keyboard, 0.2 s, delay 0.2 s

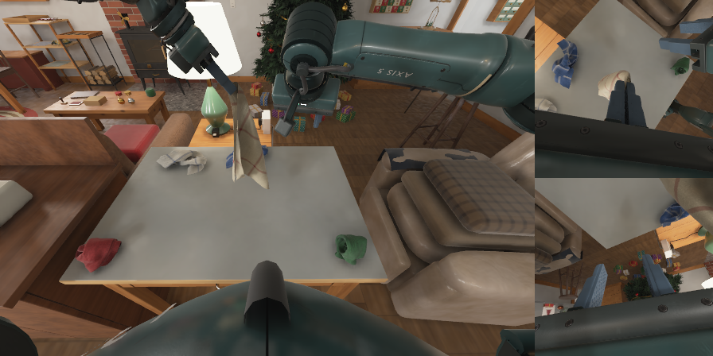R 83 225 414, 15 82 56, -97 0 25, 50. L -82 159 436, 51 82 25, 43 0 -90, 2. Base. Head 0 45. Camera 1320, 0 71 71, 100 0 0

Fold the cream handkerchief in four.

R> d6 s5
